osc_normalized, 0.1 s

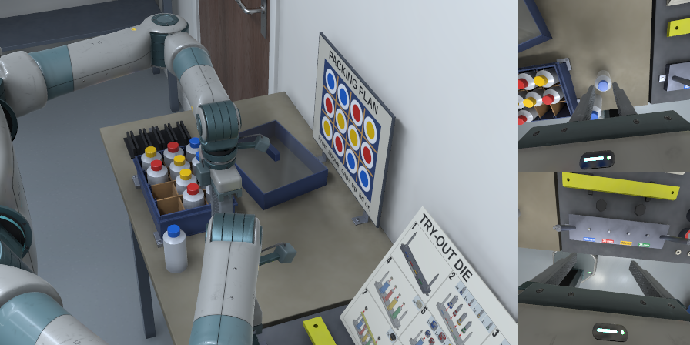R 417 -316 216, 0 0 -100, 0 -100 0, 128. L 498 66 138, 0 0 -100, 5 -100 0, 43. Base. Camera 210 -1056 1228, 24 73 -64, 95 -30 1

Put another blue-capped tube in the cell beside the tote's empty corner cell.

[0.000, 0.000, 0.000, 0.000, 0.000, 0.000, -1.00, 0.000, -0.001, -0.044, 0.000, 0.000, 0.000, 0.34, 0.000, 0.000, 0.000]
